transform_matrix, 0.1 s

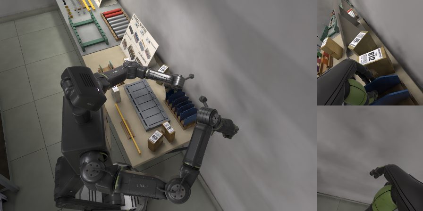R 602 -116 376, 0 0 -100, 100 0 0, 96, tips 15 -12 123, 23 106 124, 6 106 125, -10 40 66, -21 39 60. L 529 397 96, 12 -1 -99, 27 -96 4, 16, tips 15 -31 124, 24 -62 126, 6 -63 125, -10 -40 66, -21 -39 60. Base. Camera 201 -584 1326, 13 58 -81, 98 -21 1
right matrix: -0.001 1.000 -0.003 0.602 1.000 0.001 -0.002 -0.116 -0.002 -0.003 -1.000 0.376; gripper: 0.096; thumb: 0.015 -0.012 0.123; index: 0.023 0.106 0.124; middle: 0.006 0.106 0.125; ring: -0.010 0.040 0.066; little: -0.021 0.039 0.060
left matrix: 0.955 0.271 0.118 0.529 0.274 -0.962 -0.012 0.397 0.110 0.044 -0.993 0.096; gripper: 0.016; thumb: 0.015 -0.031 0.124; index: 0.024 -0.062 0.126; middle: 0.006 -0.063 0.125; ring: -0.010 -0.040 0.066; little: -0.021 -0.039 0.060
base: 0.000 0.000 0.000

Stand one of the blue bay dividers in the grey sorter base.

right matrix: -0.001 1.000 -0.002 0.603 1.000 0.001 -0.001 -0.116 -0.001 -0.002 -1.000 0.376; ring: -0.010 0.041 0.066; little: -0.021 0.039 0.059
left matrix: 0.955 0.271 0.118 0.528 0.274 -0.962 -0.013 0.397 0.110 0.044 -0.993 0.096; gripper: 0.007; thumb: 0.015 -0.036 0.124; index: 0.024 -0.057 0.125; middle: 0.006 -0.058 0.125
